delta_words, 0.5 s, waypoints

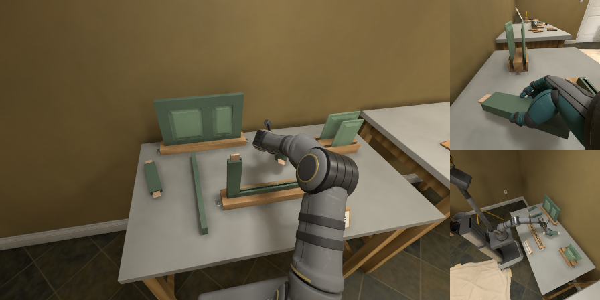R 241 587 659, 1 71 70, 97 16 -17, 35, tips 14 14 105, 19 61 105, 2 62 105. Base. Camera 662, 0 67 74, 100 0 0

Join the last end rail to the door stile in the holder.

R right 10 up 20 near 15 tipaway 9 cw 9 tipleft 20 close 15t501538486i498475491m502483494 B501500500
